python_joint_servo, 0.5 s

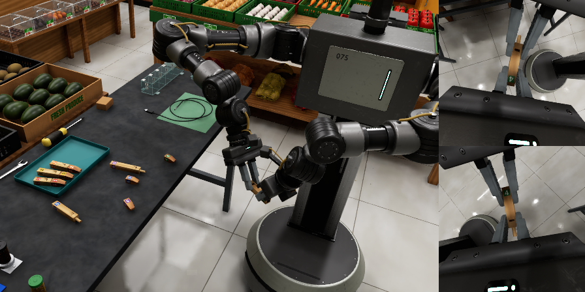R joints 99 52 -109 126 -43 -10 -81, 487 -188 118, 28 49 -83, 87 -50 0, 17. L joints 90 -8 -94 61 -66 25 -136, 511 -147 116, -26 -44 -86, -87 50 0, 17. Torso joints 695. Camera 1297 1 843, -76 -28 -59, -39 92 7
right.servo_j([1.721, 0.905, -1.905, 2.203, -0.751, -0.174, -1.410])
right.gripper.move(0.017)
left.servo_j([1.574, -0.145, -1.639, 1.061, -1.150, 0.444, -2.368])
left.gripper.move(0.017)
torso.move(0.695)

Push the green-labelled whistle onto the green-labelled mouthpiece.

right.servo_j([1.728, 0.938, -1.905, 2.221, -0.756, -0.165, -1.422])
right.gripper.move(0.028)
left.servo_j([1.574, -0.146, -1.638, 1.062, -1.150, 0.443, -2.366])
left.gripper.move(0.000)
